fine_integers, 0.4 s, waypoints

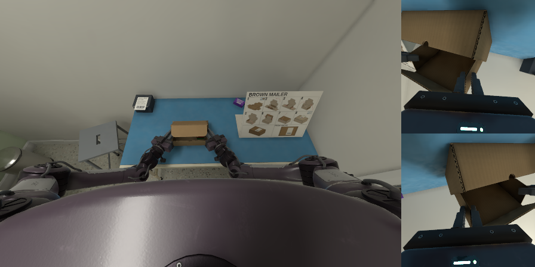R 503 -49 118, 88 43 -20, -40 90 17, 13. L 501 155 118, 88 -43 -20, 40 90 -17, 13. Base. Camera 119 -1 797, 48 -1 -88, -2 -100 0
50314,-4927,11817,-2521,17777,4551,1281,50142,15534,11781,2502,17817,-4579,1344,0,0,0

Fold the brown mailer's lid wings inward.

49072,-4163,9316,-3052,17083,5243,3181,49109,14792,9279,3039,17117,-5249,3144,-8,0,-2
